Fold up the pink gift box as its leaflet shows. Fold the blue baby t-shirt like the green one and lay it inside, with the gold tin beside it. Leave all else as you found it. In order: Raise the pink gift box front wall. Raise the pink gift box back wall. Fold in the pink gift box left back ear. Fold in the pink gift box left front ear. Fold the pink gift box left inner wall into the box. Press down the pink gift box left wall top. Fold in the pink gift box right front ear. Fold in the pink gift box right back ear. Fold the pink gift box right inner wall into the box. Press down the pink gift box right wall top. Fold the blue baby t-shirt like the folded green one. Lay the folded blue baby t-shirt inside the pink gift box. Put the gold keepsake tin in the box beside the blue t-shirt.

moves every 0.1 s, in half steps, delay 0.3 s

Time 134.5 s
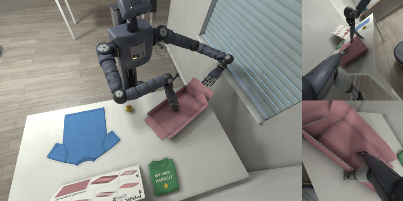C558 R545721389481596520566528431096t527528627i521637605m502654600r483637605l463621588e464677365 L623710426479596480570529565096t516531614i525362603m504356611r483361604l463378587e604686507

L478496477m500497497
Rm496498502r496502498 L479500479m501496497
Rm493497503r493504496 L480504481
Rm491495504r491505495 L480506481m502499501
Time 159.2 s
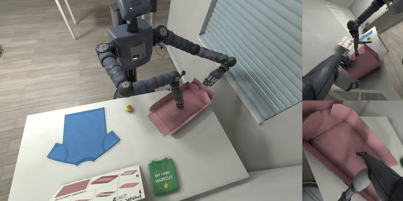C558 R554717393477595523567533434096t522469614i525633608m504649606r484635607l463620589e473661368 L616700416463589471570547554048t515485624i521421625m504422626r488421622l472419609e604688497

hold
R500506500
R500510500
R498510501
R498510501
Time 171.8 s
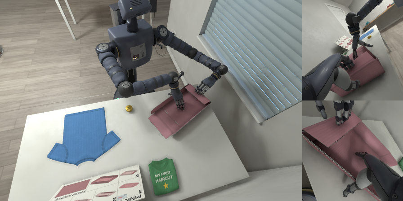C558 R556721391483597516569524432096t511492623i527632609m503648607r484635607l463620589e473662367 L602708404463588471570547554048t515485624i521422625m504422624r488421622l472419609e601695494

R500498500m504499500
R500492500i500503497m503499499
R502484499m500499500
R501478497m497501500 Lm500498501
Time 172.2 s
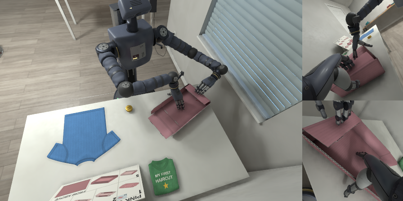C558 R556721391482597516569524432096t509492623i525633608m505649606r484635607l463620589e473662367 L602708404463588471570547554048t515485624i521421626m504423625r488421622l472419609e601695494

R500478500m497501500
R500486500i500503497 Lm500499501
R500494500m499500500
hold
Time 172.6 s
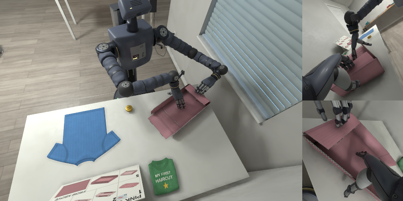C558 R556718392482597517569525432096t509492623i525633609m507648606r484635607l463620589e473661367 L602709404463588471570547554048t515485624i521421626m504421626r488421622l472419609e601695494

hold
R501500497
R501498497t508496501i498490508m499477515r503475513l505492508
R501486497500498500500i497478513m499459519l508485513 Lm501500500
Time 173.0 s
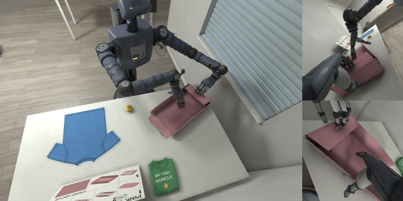C558 R556716392482597517569525432096t509492623i525633609m505649606r484635607l463620589e473660367 L602709404463588471570547554049t515485624i521421626m504421626r488421622l472419609e601695494

R502472495500496500500i497478513m500466515r503481509l508485512
R508456489499494498500t500498500i498485508m500479506r501490503l504491506
R516448482499490498500m500492501l501497502 L497504499
R526452475498488496500l500499501 Lm500501500
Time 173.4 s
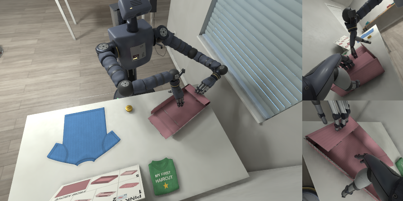C558 R556713391482597517569525433096t516489623i522616620m504620623r487613619l469610598e473659367 L602709404463588471570547554049t515485624i521421626m504421626r488421622l472419609e601695494

R534462469497488495500m500498500l501499501
R548470462497486493500l500499500e521486512
R562474453495486494500e532486521
R569478450495486494500e534490526
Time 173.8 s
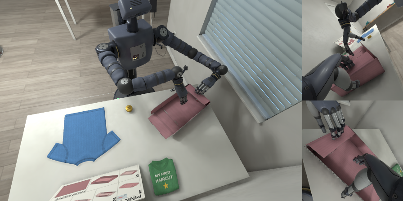C558 R560704387482597515575523438096t515488623i521606624m504606625r487607621l472605602e473655368 L601709403463588471570547554049t515485624i521421626m504421625r488421622l472419609e601695494

R569484450495488494500
R566490452494488492500
R560498459494488492500 Lm500502501
R556508463496488491500
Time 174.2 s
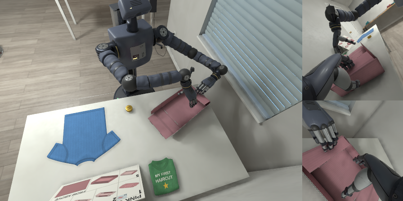C558 R573698377485598510582518445096t515488623i521606624m504606625r487607621l472601604e479652372 L601709404463588471570547554049t515485624i521421626m504421625r488421622l472419609e601695494

R553514467496490491500
R543520473496490491500
R533524485497492493500
R519530493
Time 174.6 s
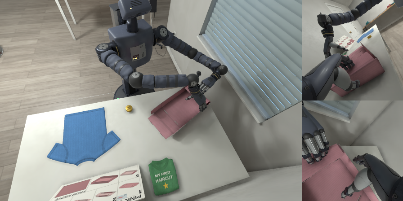C558 R586698368490599506587512452096t515488623i521606624m504606625r487607621l472601604e488654379 L601709404463588471570547554049t515485624i521421626m504421626r488421622l472419609e601695494

R511532499499498498500
R504530500 Lm500502500
R503522501
R501510502
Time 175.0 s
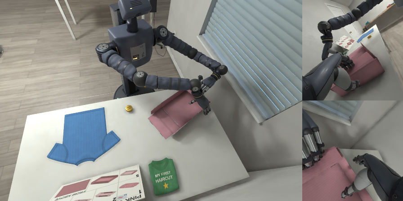C558 R592703365493600504589508456096t515488623i521606624m504606625r487607621l472601604e494657384 L601709404463588471570547554049t515485624i521421626m504421626r488421622l472419609e601695494

hold
hold
hold
hold
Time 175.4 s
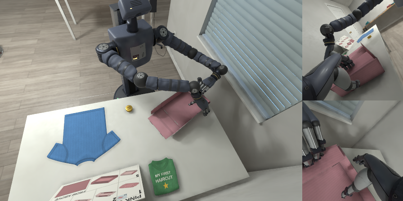C558 R592707365493600504590507456096t515488623i521606624m504606625r487607621l472601604e494660385 L601709404463588471570547554048t515485624i521421626m504421626r488421622l472419609e601695494

Lm500502500
hold
Lm500503499
hold
hold
hold
hold
hold
hold
hold
Lm500503501
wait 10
Lm500502499
hold
hold
hold
hold
R498506501
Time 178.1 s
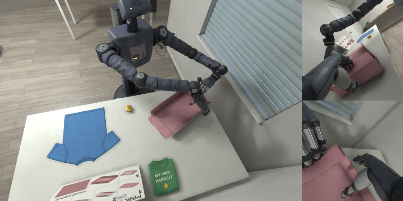C558 R592707365494600504590507456096t515488623i521606624m504606625r487607621l472601604e494660385 L601709403463588471570547554048t515485624i521421626m504422625r488421622l472419609e601695494

R497510504
R496514506
R496514511
R494512511 Lm500503501
R493506510e489498490
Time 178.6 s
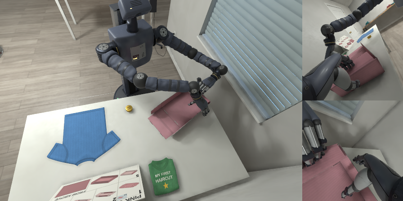C558 R592708365493600504590507456096t515488623i521606624m504606625r487607621l472601604e494660384 L601709403463588471570547554048t515485624i521421626m504421625r488421622l472419609e601695494

R493504510e491494491
R494502511
R495502509
R496500506i501498501
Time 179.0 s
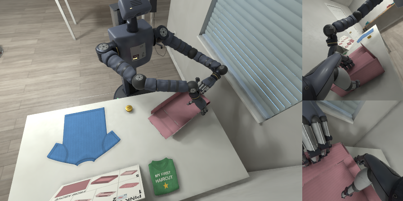C558 R591710368494600503590507456096t515488623i521606624m504606625r487607621l472601604e492661382 L601709404463588471570547554048t515485624i521421626m504422626r488421622l472419609e601695494

Lm501502500
hold
Ri501497501
Ri501496501
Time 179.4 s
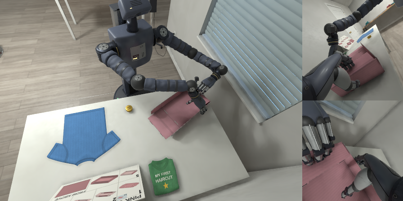C558 R590710369494600503589507456096t515488623i520608623m504606625r487607621l472601604e491661381 L601709403463588471570547554048t515485624i521421626m504422626r488421622l472419609e601695494

Lm500502499
hold
Ri501497501 Lm499501499
Ri501495502
Ri501493502
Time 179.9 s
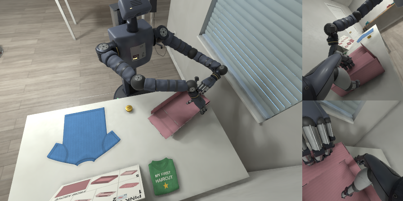C558 R590710369494600504589507456096t515488623i521605624m504606625r487607621l472601604e491661381 L601709403463588471570547554048t515485624i521421626m505422625r488421622l472419609e601695494

Ri501493502
Ri500493502
Ri500494502 Lm500501501
Ri500494501 L499502498t500496500i500505500m500504501r500505500l500505500
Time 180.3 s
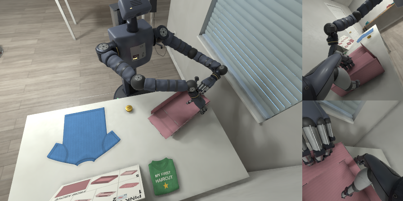C558 R590710369494600504590507456096t515488623i521602625m504606625r487607621l472601604e491661381 L601709404463588471570547554048t515485624i521421626m504422625r488421622l472419609e601695494

Ri500494501 L497504495500498500500t500492499i500505499m500501500
L495506494t501479496i500512498m500505499
Ri500494501 L494508492502498499500t503467490i499518496m500510498
Ri500494502 L493512490505498496500
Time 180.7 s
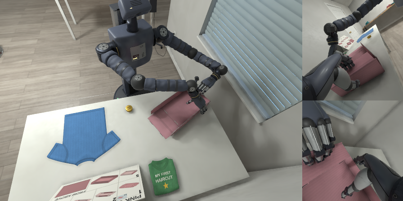C558 R590710369494600503590507456096t515487623i521599626m504606625r487607621l472601604e491661381 L601709403463588471570547554045t515483624i521424626m504423625r488423622l472421609e601695494

Ri500494502 L495512489507498492500t499514503i500497501m500499501
L495510489508498489500t497521504i500493501
Ri501497500 L496514491511498486500t497524504i500491501m500495502
Ri501499500 L497514495511500486500t499509501m500497501
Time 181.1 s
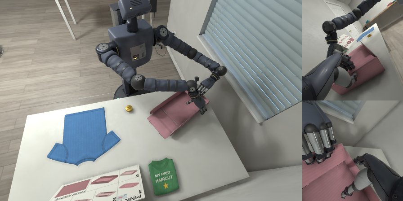C558 R590710369494600503589507456096t515487623i520596627m504606625r487607621l472601604e491661381 L600711402465589472570545556017t517463620i521432624m504430624r488426622l472424609e600696493

Ri501501499 L498514496511500486500t500499500m500499501
Ri501501500 L499512498512500488500i501499500m500501500
L501512497512500488500m500503500
L502510499512500488500t500498500i501501501
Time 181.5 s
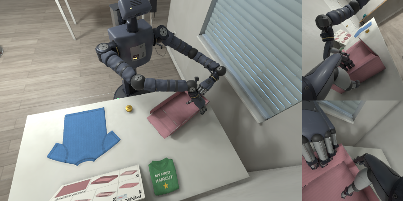C558 R590711369494600504589507456096t515487623i520596627m504606625r487607621l472601604e491661381 L600712401473594478573534559047t514485625i521424625m504423626r488426622l472424609e601694492

Ri501500500 L502510499510500489500i500502500m499504500
L503508501507500492500m499504500
Ri500501500 Li499503500m499505500
hold
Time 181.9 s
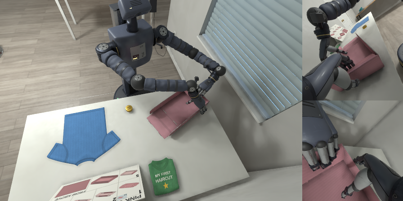C558 R590711369494600504590507456096t515488623i521597626m504606625r487607621l472601604e491661381 L600713401482597485576524561043t515481625i522423626m504423626r488426622l472424609e602692490

Lm500505500
Li500502500
Ri500500499 L502506499t500495499m501503499r500505500l500505500
L500510500504500494500m501501499
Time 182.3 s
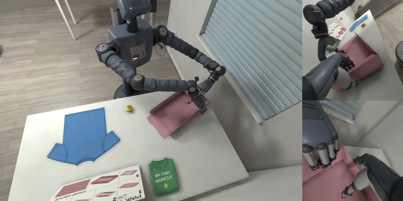C558 R590710369494600504590507456096t515488623i521599626m504606625r487607621l472601604e491661381 L600714401483598487576521561040t515480625i521425626m503425626r488426622l472424609e602692490

Ri500502499 L499514498508500489500t500495500r500505500l500505500
Ri500506499 L497514499510500489500t500497500r500499500l500505500
Ri500506499 L497514499511500490500t500497500r500499500l500505500
Ri500504499 L500514500509500491500t500497500l500505500
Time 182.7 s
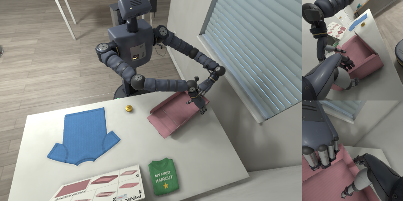C558 R590710370494600504590507456096t515487623i521599625m504606625r487607621l472601604e491661381 L600714401486598488577519562035t515476624i521426626m504426625r488429622l472428609e602692489

L500514500509500491500t500497500l500505500
L501510502507498492500t500497500l500505500
L504510503507500492500t500497500l501506500
L506508504506500493500t500499500l501500500
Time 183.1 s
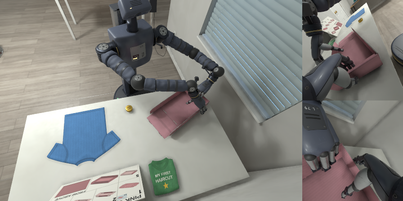C558 R590711369493600504590507456096t515487623i521605624m504606625r487607621l472601604e491661381 L600716400493600494578510562032t515473624i521426626m504426625r488428621l472434609e602691488

L504508505506500493500t500496499i500506499m500501500l501493500
Lt501488496i500510498m500504499r500501500
L504506503504500498500t502482494i500513497m500505499r500502500l500495500
L504504503504500498500m500505499
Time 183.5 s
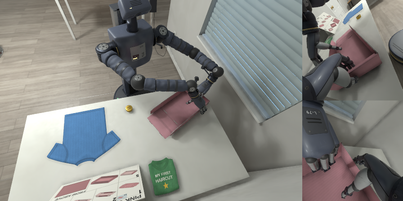C558 R590710369494600504590507456096t515487623i521605624m504606625r487607621l472601604e491661381 L600717401498600498578503563030t515471624i521426626m504426625r488428621l472437609e602690487

L500500500m500504499r500502500l500501500
Lt501488497i499511498m500504499r500502500
Lr500503499
Lt501488496m500504499
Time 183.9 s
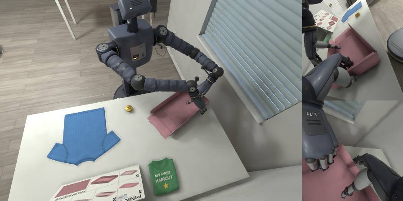C558 R590711369493600504590507456096t515487623i521605624m504606625r487607621l472601604e491661381 L601718401500600500578500563020t516465622i521430625m504429624r488430622l473430609e602689487

Lt501486495i500512497m500505499l500501500
Lt502480493i500515496m500506499l500502500
Lt503472487i499520493m500509497r500503500
Lt503471486l500502499
Li499520494m500509497r500503499l500502499
L500500500i500520494r500504499
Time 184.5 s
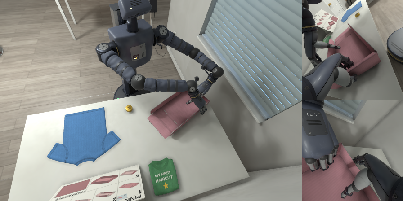C558 R590711369493600504590507456096t515487623i521605624m504606625r487607621l472601604e491661381 L601718401500600500578500563020t515465623i521431625m504430625r488431621l473432610e602689487

Lt504472487
hold
hold
hold
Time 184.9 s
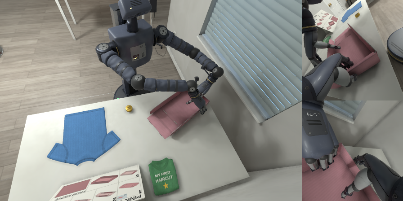C558 R590711369493600504590507456096t515487623i521605624m504606625r487607621l472601604e491661381 L601718401500600500578500562017t515464623i521432625m504431624r487432621l473435609e602689487

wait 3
Lt502481492i499513496m500506498r500503499
Lt500495499i500503500m500501500r500501500
Lt500501500i500499500m500499500r500499500l500499500
Lt500502500i500498500m500497500r500497500l500497500
